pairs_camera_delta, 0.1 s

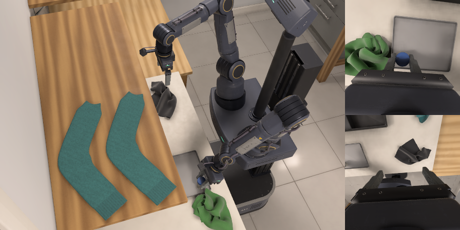R -39 -186 1567, -3 57 82, -30 -79 54, 110. L 124 286 1534, -42 61 67, -30 -79 54, 35. Base. Camera 1466, 3 -57 -82

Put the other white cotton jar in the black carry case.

L: position x=+0 y=-4 z=-4 grip=-9 | base forward=+0 left=+0 turn_left=+0.0
